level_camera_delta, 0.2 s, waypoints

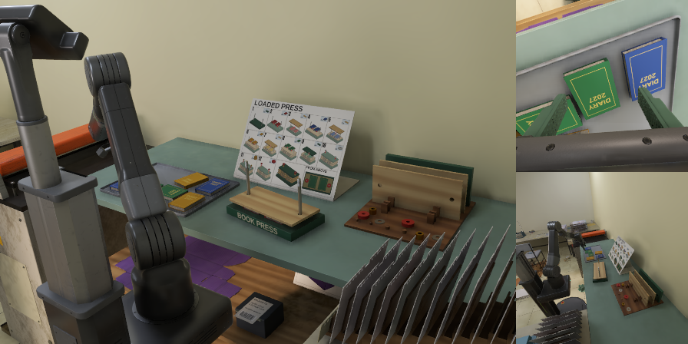R -473 677 1662, -2 95 31, -67 -25 70, 88. Base. Camera 760, -3 39 92, 100 7 0

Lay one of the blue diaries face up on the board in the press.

R440510550489485476500 B500499500
